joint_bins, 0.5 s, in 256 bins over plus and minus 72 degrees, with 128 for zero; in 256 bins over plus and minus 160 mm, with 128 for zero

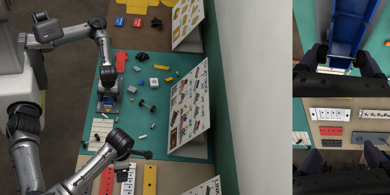R joints 140 78 -121 116 106 -102 37, 391 -429 1075, 0 0 -100, 0 -100 0, 94. L joints 79 34 -91 124 78 -89 -12, 390 91 854, 0 0 -100, 98 -22 0, 85. Torso joints 247. Base. Camera 334 -1005 2194, 14 62 -78, 99 -16 5

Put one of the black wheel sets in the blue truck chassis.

128 128 128 128 128 128 128 255 126 128 127 127 125 129 128 201 128 128 128 128
